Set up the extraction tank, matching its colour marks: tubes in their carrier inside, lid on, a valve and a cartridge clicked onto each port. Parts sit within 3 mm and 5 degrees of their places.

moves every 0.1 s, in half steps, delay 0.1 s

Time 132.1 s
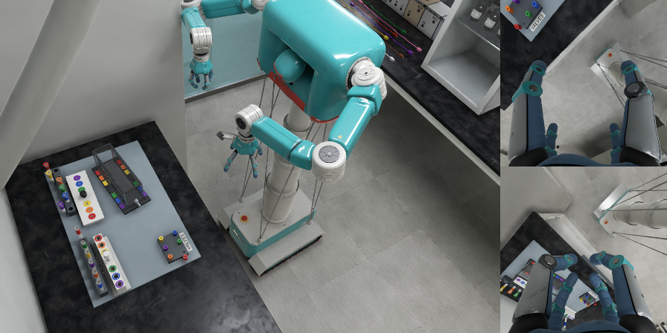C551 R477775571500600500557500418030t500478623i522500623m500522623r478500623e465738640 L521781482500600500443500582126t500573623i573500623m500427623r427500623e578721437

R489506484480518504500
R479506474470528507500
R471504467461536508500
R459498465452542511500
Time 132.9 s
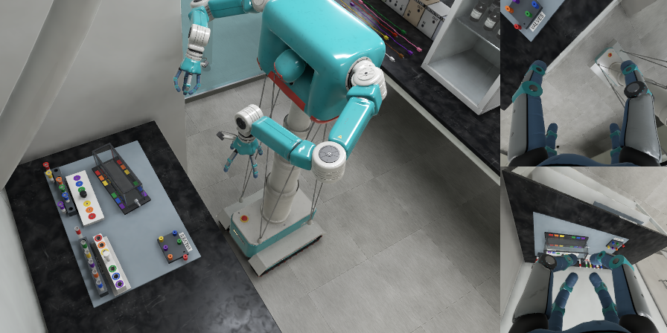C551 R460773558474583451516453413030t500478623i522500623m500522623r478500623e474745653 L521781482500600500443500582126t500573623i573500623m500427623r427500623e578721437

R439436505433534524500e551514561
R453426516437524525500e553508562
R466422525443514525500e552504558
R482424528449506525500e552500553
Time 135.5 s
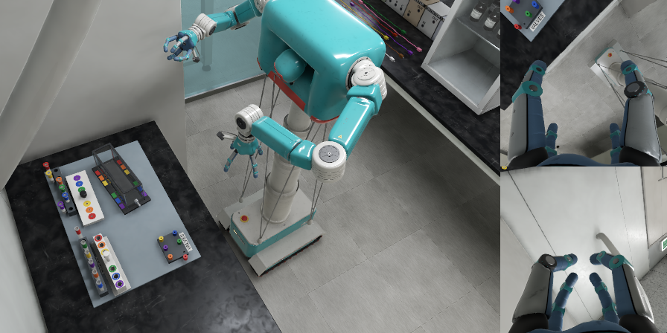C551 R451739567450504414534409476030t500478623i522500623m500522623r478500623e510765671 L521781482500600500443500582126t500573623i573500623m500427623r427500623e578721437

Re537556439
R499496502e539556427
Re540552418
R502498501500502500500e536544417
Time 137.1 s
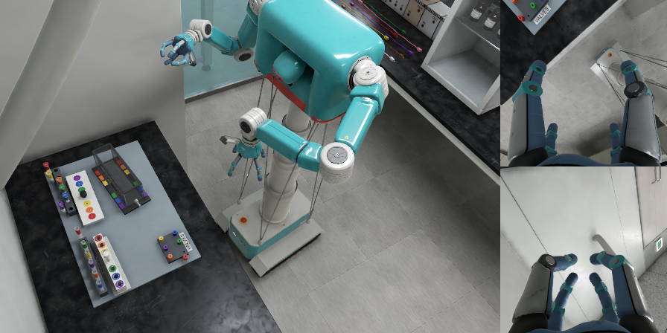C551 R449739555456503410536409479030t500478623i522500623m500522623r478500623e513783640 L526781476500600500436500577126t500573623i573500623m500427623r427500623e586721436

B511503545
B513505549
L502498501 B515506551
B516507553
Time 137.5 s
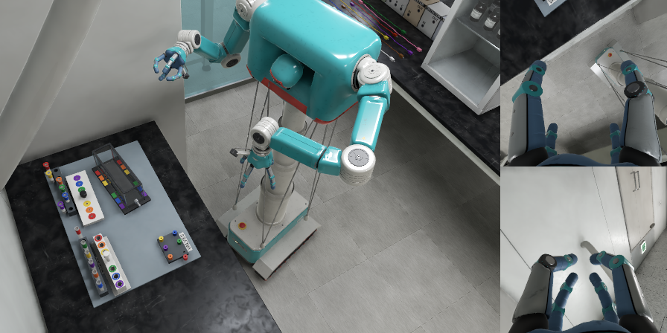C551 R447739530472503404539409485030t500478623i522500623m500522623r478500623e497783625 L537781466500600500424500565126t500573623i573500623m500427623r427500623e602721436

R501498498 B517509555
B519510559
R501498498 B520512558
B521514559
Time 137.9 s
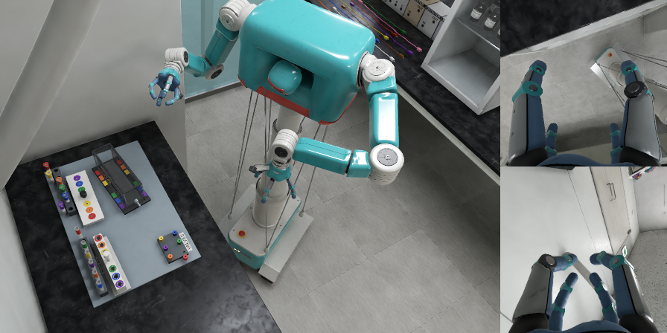C551 R450739502490503401541409493030t500478623i522500623m500522623r478500623e483783608 L550781456500600500413500550126t500573623i573500623m500427623r427500623e618721438

L501498499 B522515561
B524517562
B525519563
B525520566
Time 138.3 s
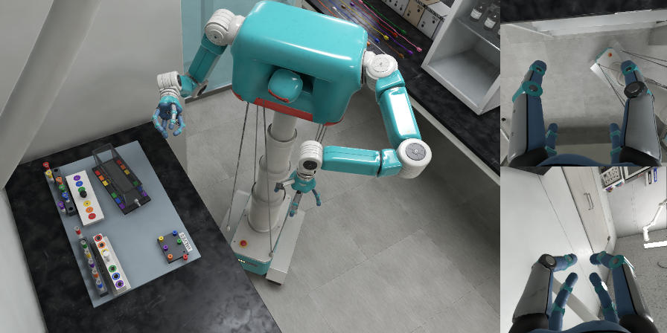C551 R461739468514503401541409503030t500478623i522500623m500522623r478500623e469783579 L569781446500600499404500528126t500573623i573500623m500427623r427500623e639721445

B524521567
B524524565
B524526563
B523528562
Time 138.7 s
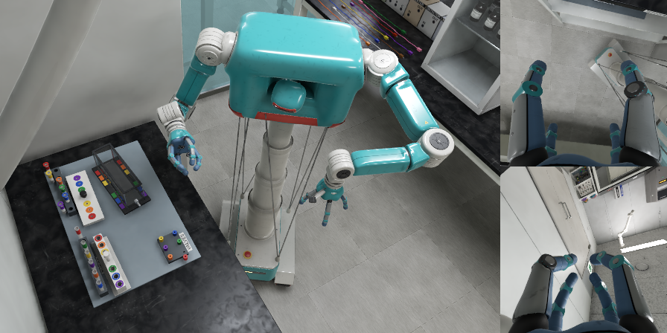C551 R484739431541503409539409514030t500478623i522500623m500522623r478500623e460783536 L594781440500600499400500501126t500573623i573500623m500427623r427500623e663721460

B522529561
R500496502 B521531556
B519533552
B518535549
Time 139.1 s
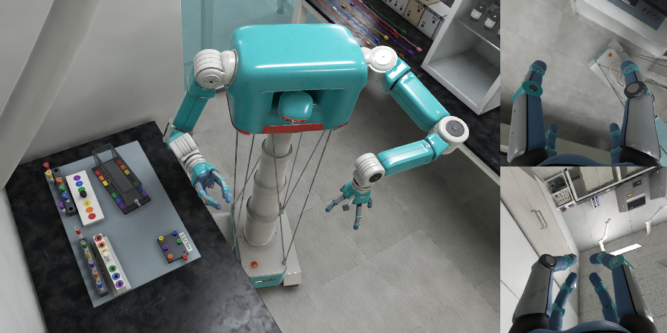C551 R510739406561503420535409522030t500478623i522500623m500522623r478500623e463783502 L614781440500600500402500478126t500573623i573500623m500427623r427500623e678721475

B517537545
B515538540
B513540536
B511542530
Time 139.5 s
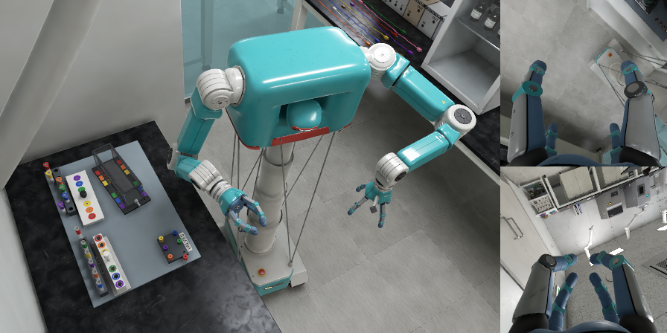C551 R534739390574503433530409528030t500478623i522500623m500522623r478500623e470783476 L631781442500600500408500460126t500573623i573500623m500427623r427500623e686721489

R500498502 B509543523
B507545517
R498498502 B505546511
B503547503
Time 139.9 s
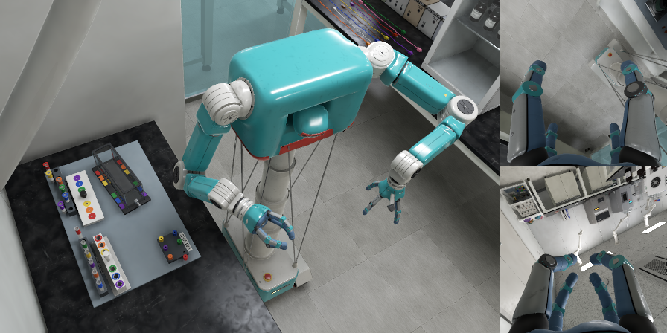C551 R551739382581504442526409532030t500478623i522500623m500522623r478500623e477783460 L641781445500600500413500450126t500573623i573500623m500427623r427500623e690721498

B501548496
R497496505 B500549490
hold
L497496503
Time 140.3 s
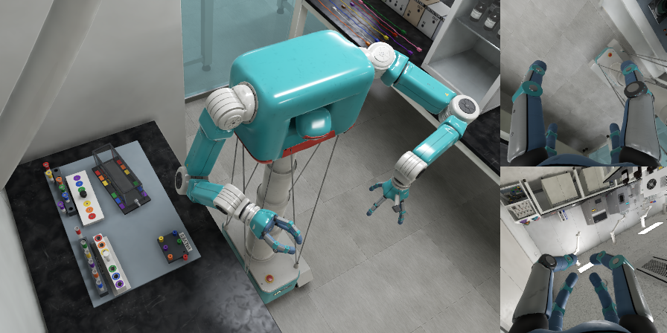C551 R552739381582504442526409532030t500478623i522500623m500522623r478500623e478783458 L642781444500600500414500450126t500573623i573500623m500427623r427500623e691721498

hold
hold
hold
hold
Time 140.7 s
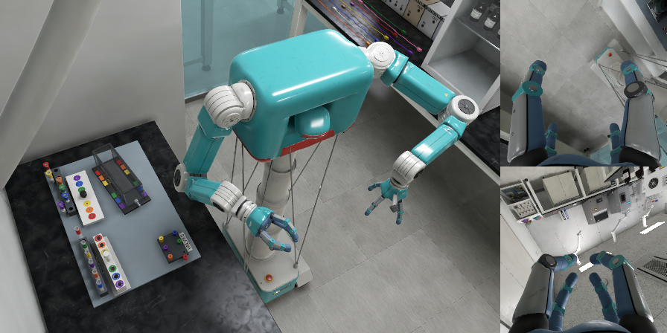C551 R552739381582504442526409532030t500478623i522500623m500522623r478500623e478783459 L642781445500600500414500450126t500573623i573500623m500427623r427500623e691721498

hold
hold
hold
hold
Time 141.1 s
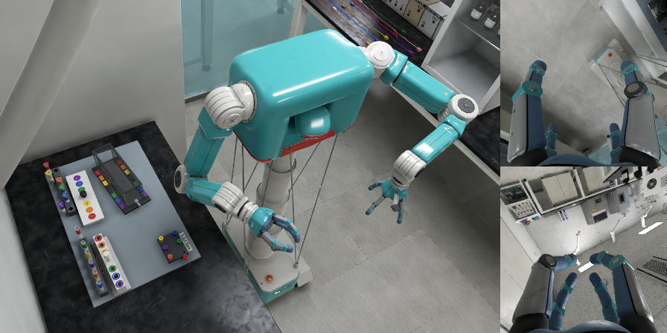C551 R551739381582503442526409532030t500478623i522500623m500522623r478500623e478783459 L641781445500600500414500450126t500573623i573500623m500427623r427500623e691721498

B500500501
R497504505e483500496 L497504503e500508500
R501516502e468504488 L501516504e501520502
R502528499e463512485 L499528504e501534502
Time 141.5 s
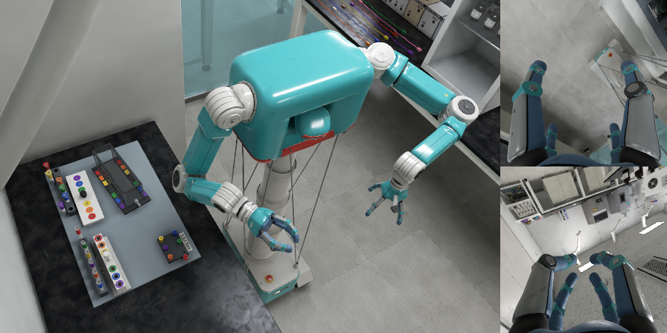C551 R551740382581504442527409532030t500478623i522500623m500522623r478500623e476783459 L641782444500600500413500450126t500573623i573500623m500427623r427500623e691721497

R502536500e464520487 L500536502e501542502
R500546502e463524493 L500546502e500550502
R497550503e466526496 L500548502e500550502
R497546503e474528496 L500544502e498548500
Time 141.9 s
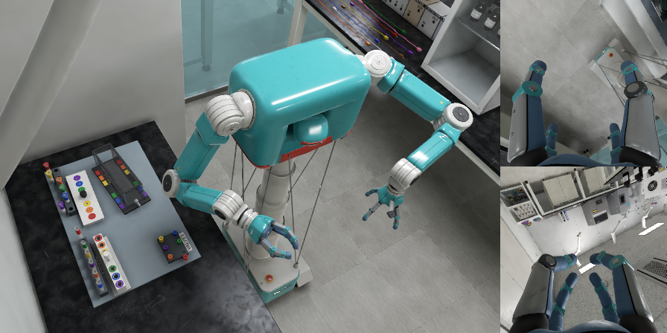C551 R552750381581504442527409531030t500478623i522500623m500522623r478500623e468786457 L642792445500600500414500450126t500573623i573500623m500427623r427500623e691730498

R497540503e481530495 L498542500e498546500
R498536501e485532494 L498538500e499542498
R498536501e485532494 L500536500e500542500
R498540501e485532494 L500538502e500544500
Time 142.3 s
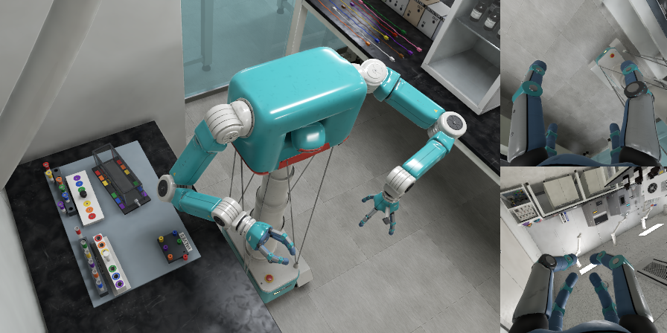C551 R551760381581504442526409532030t500478623i522500623m500522623r478500623e463795455 L641802445500600500414500450126t500573623i573500623m500427623r427500623e691742498

R498540501e485532494 L500540502e500544500
R500540502e487532495 L498540501e500544500
R500538502e487532495 L500538500e500544500
R500540502e487532495 L500540500e500544500
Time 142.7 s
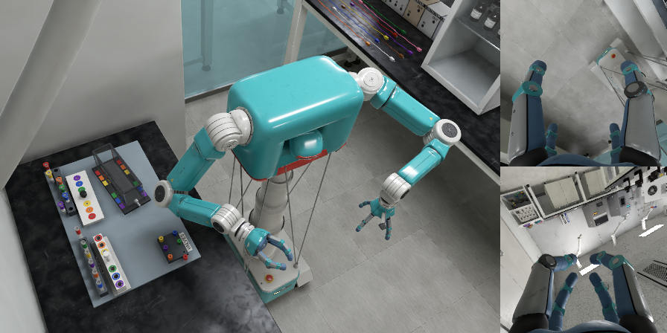C551 R551768381581504442526409532030t500478623i522500623m500522623r478500623e461800454 L641810445500600500414500450126t500573623i573500623m500427623r427500623e691749498

R500540502e487532495 L500542502e500544500
R500538500e487532493 L500540502e500544500
R500536500e488530491 L500538502e500544500
R500538502e485528492 L500536502e500542500
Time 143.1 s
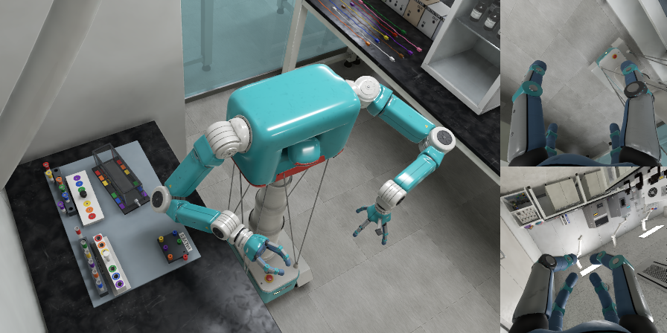C551 R551777381581504442526409532030t500478623i522500623m500522623r478500623e458807453 L641820445500600500414500450126t500573623i573500623m500427623r427500623e691759498

R500534502e486528490 L500532502e500540498
R500522502e489524487 L498522500e502534499
R500508502e489510487 L498510500
L500500500
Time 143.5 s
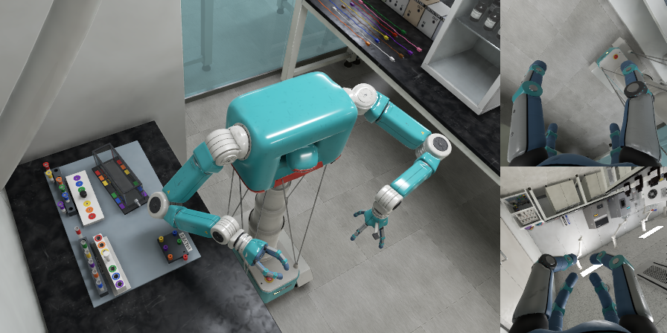C551 R551784382581503442526409532030t500478623i522500623m500522623r478500623e455813451 L641826445500600500414500450126t500573623i573500623m500427623r427500623e691767498

hold
hold
hold
hold
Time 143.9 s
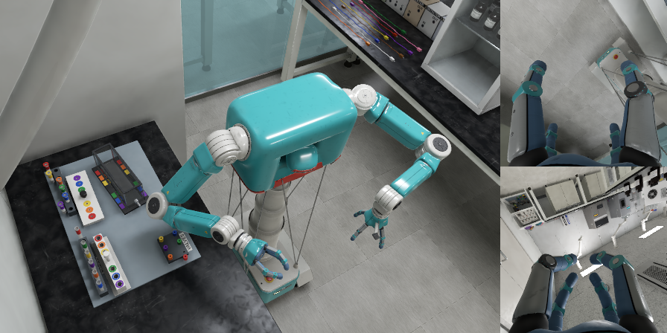C551 R551784382581504442526409532030t500478623i522500623m500522623r478500623e454812450 L641826445500600500414500450126t500573623i573500623m500427623r427500623e691768498

E490497
E466488
E433477
E401466
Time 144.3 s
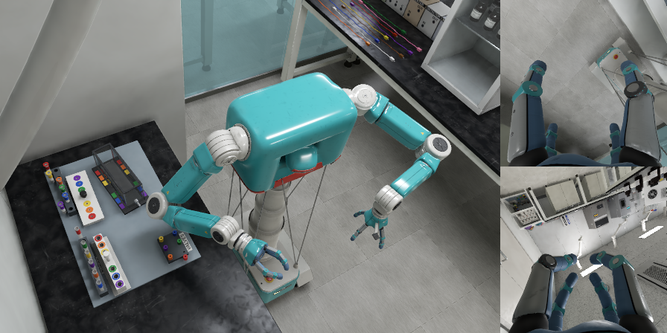C551 R551784382581504442526409532030t500478623i522500623m500522623r478500623e454812450 L641826445500600500414500450126t500573623i573500623m500427623r427500623e691768498

E382460
E379459
E394464
E424475
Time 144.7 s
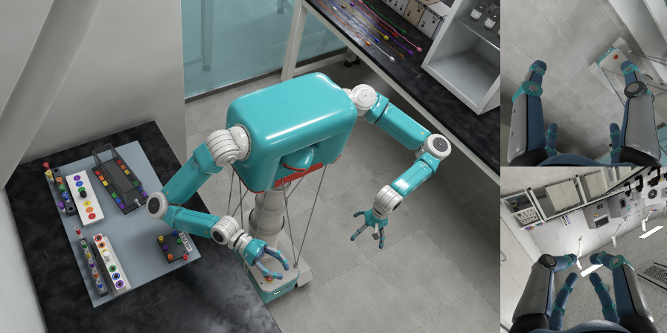C551 R551784382581504442526409532030t500478623i522500623m500522623r478500623e454812450 L641826445500600500414500450126t500573623i573500623m500427623r427500623e691768498

hold
hold
hold
hold
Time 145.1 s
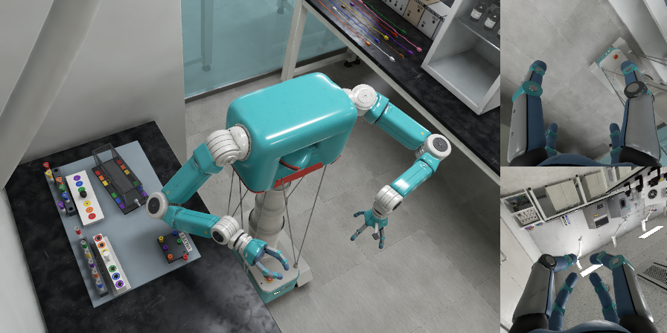C551 R551784382581504442526409532030t500478623i522500623m500522623r478500623e454812450 L641826445500600500414500450126t500573623i573500623m500427623r427500623e691768498

hold
hold
hold
R500496500
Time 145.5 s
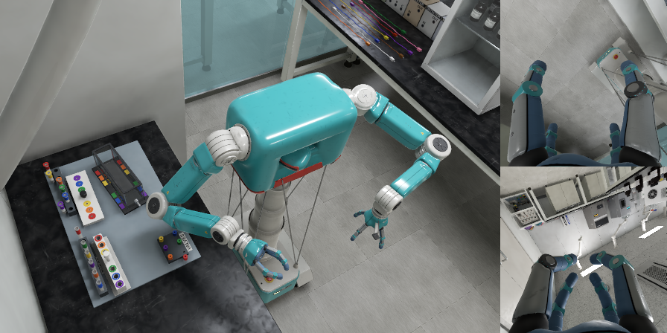C551 R551784382581504442526409532030t500478623i522500623m500522623r478500623e454812450 L641826445500600500414500450126t500573623i573500623m500427623r427500623e691768498

R499490498497500499500
R499480494495500499500
R498468488492502498500e509502488
R496454484489502497500e518506483
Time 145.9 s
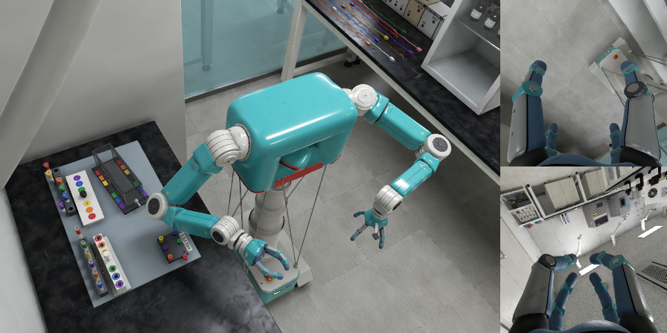C551 R551780380581501442526410535030t500478623i522500623m500522623r478500623e455812448 L641826445500600500414500450126t500573623i573500623m500427623r427500623e691768498

R496440481484504496500e521506476
R493428479481504495500e523504468
R490414478478506494500e529504463
R486402480476506491500e535504460
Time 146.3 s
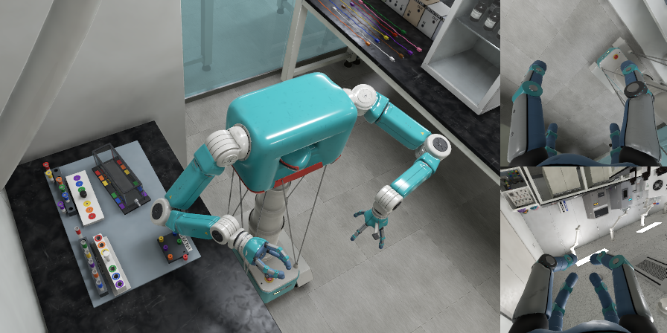C551 R550765375579490440524414546030t500478623i522500623m500522623r478500623e460813441 L641826445500600500414500450126t500573623i573500623m500427623r427500623e691768498

R481390483473506490500e539502455
R474380487471508489500e545498449
R467372494468510488500e550496446
R459368500467510487500e553492444
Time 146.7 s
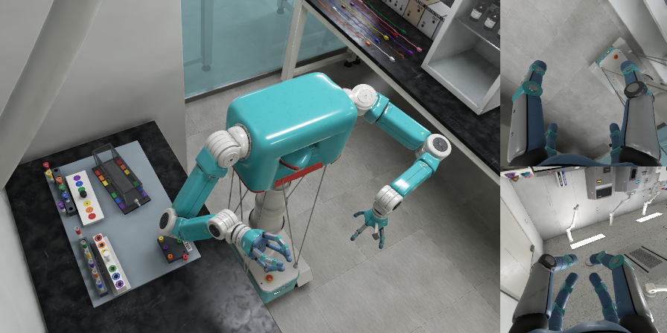C551 R546743372575473440521423560030t500478623i522500623m500522623r478500623e467813433 L641826445500600500414500450126t500573623i573500623m500427623r427500623e691768498

R452364509466510485500e558486440
R442362519466510480500e562480439
R432364530465510479500e567474439
R423370539465512479500e569468440
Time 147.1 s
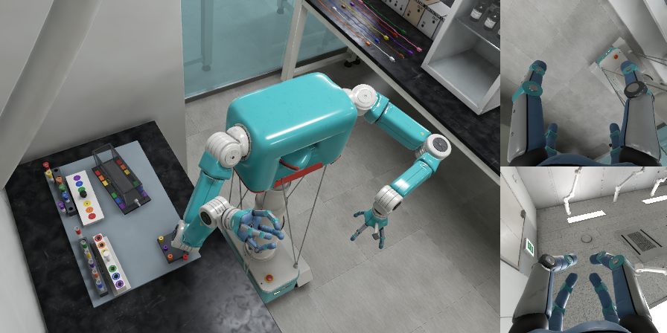C551 R532710376565447445517440578030t500478623i522500623m500522623r478500623e482808417 L641826445500600500414500450126t500573623i573500623m500427623r427500623e691768498

R417378547464512477500e572460441
R410388556465510474500e576452443
R401402561465510474500e578446447
R397418566466510473500e578438451
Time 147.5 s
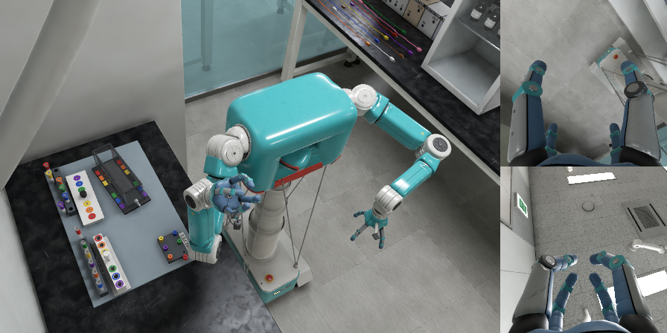C551 R513686387549424458515460590030t500478623i522500623m500522623r478500623e498797404 L641826445500600500414500450126t500573623i573500623m500427623r427500623e691768498

R393432567467510470500e578432456
R396448568469510469500e578426463
R397466566469508469500e577420470
R401482561469508469500e577416477
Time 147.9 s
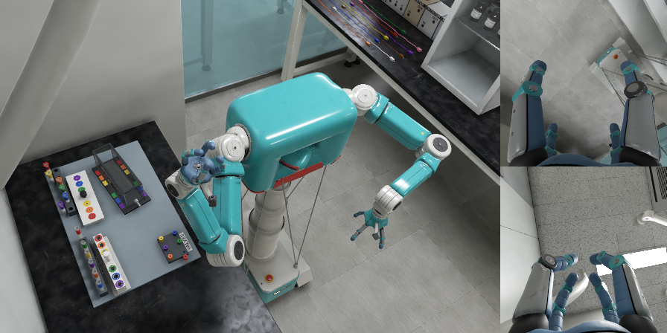C551 R490674402529407476514479597030t500478623i522500623m500522623r478500623e514781396 L642826445500600500414500450126t500573623i573500623m500427623r427500623e691768498

R405496556471506468500e573410484
R416508550473506469500e568408491
R425518543475504468500e564404500
R433524536476504470500e560404505
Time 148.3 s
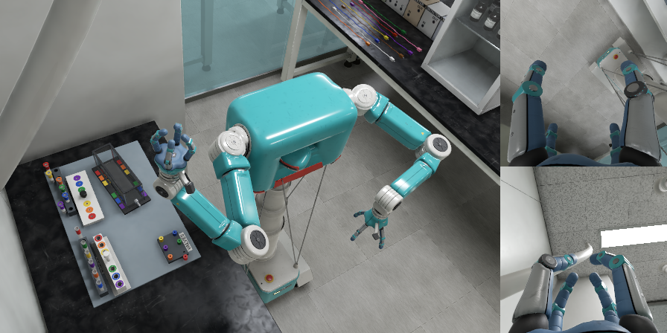C551 R473675412509401493516494599030t500478623i522500623m500522623r478500623e525767393 L641826445500600500414500450126t500573623i573500623m500427623r427500623e691768498

R445530529476504470500e554410513
R455534521479504471500e555408519
R465534515481502471500e549410525
R476534511482500473500e543414531
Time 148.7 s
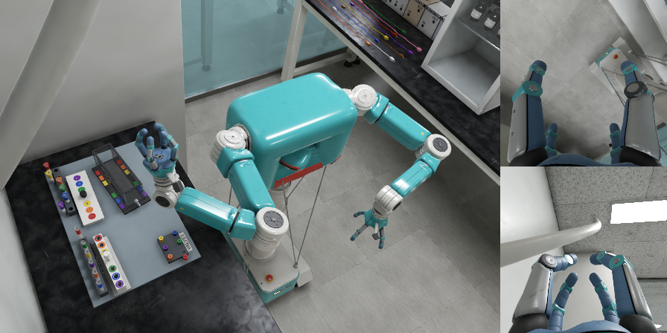C551 R461683417487401510519507598030t500478623i522500623m500522623r478500623e537746396 L641826445500600500414500450126t500573623i573500623m500427623r427500623e691768498

R483534507483500475500e535420533
R490530503486500476500e532424537
R497526502487500477500e529428539
R503524501488500479500e524436539
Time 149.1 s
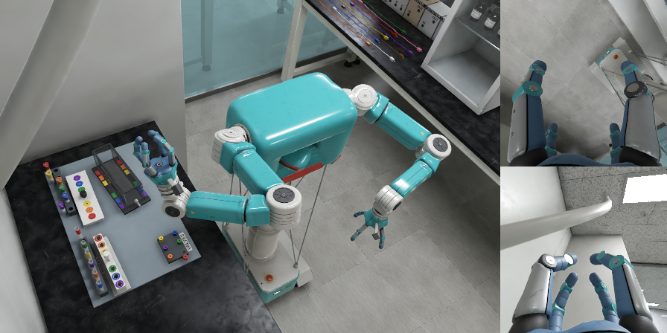C551 R458690418469407521521514597030t500478623i522500623m500522623r478500623e545729403 L641826445500600500414500450126t500573623i573500623m500427623r427500623e691768498

R507520501489500481500e520442539
R509516500492500482500e517448538
R511514499493498483500e512454537
R512510500493498488500e509462532
